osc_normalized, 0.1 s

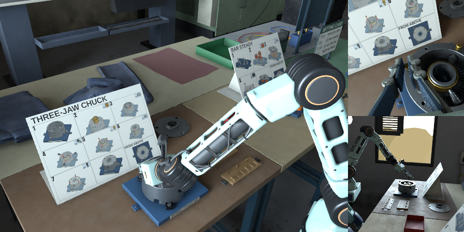R 575 162 129, 74 -33 -59, -41 -91 0, 11. Camera 69 690 805, 50 -67 -55, -79 -61 3

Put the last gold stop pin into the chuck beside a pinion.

[0.000, 0.001, -0.020, 0.000, 0.000, 0.000, 1.00]
